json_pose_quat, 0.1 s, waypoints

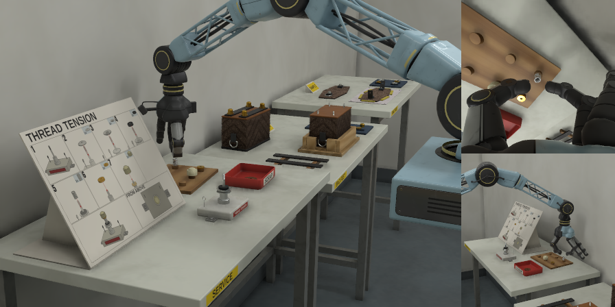R 912 -221 55, 0 -1 -100, 64 -77 0, 25, tips 0 -26 158, 30 125 157, 0 23 160, -30 124 157. Camera -93 1389 578, 44 -86 -27, -89 -46 0
{"arm": {"position": [0.912, -0.221, 0.055], "rotation": [0.003, 0.941, 0.339, -0.004], "gripper": 0.025, "thumb": [0.000, -0.026, 0.158], "index": [0.030, 0.125, 0.157], "middle": [0.000, 0.023, 0.160], "ring": [-0.030, 0.124, 0.157]}}

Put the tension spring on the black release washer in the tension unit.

{"arm": {"position": [0.913, -0.221, 0.048], "rotation": [0.004, 0.938, 0.347, -0.004], "gripper": 0.026, "thumb": [0.000, -0.025, 0.158], "index": [0.030, 0.124, 0.158], "middle": [0.000, 0.022, 0.160], "ring": [-0.030, 0.125, 0.157]}}
